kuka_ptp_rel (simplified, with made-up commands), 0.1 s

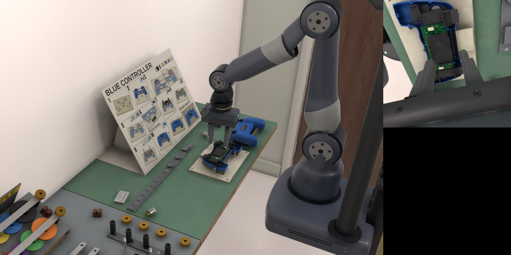R joints -3 16 111 0 54 -93, 381 17 73, -1 0 -100, 99 10 -1, 39. Torso joints 459. Base. Camera -60 1180 858, 36 -78 -51, -90 -44 4

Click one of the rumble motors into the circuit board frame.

PTP_REL {A1 2.60, A2 1.51, A3 -2.16, A4 -0.07, A5 0.63, A6 -10.91}
GRIP(31.0)
